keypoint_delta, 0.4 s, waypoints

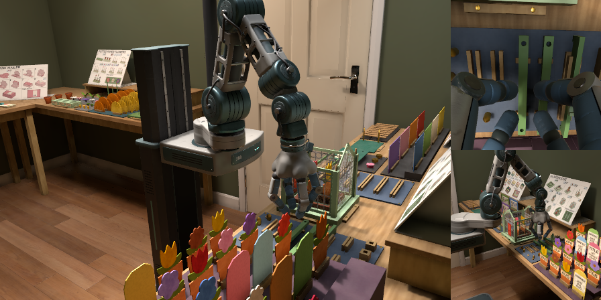R 162 464 877, 6 100 -3, 18 -4 -98, 32, tips 0 -25 157, 25 0 157, 0 26 157, -25 0 157. Base. Camera 552, -1 32 95, 100 4 0

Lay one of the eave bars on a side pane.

R496567499502500502501499493t500500500i500500500m500500500r500500500
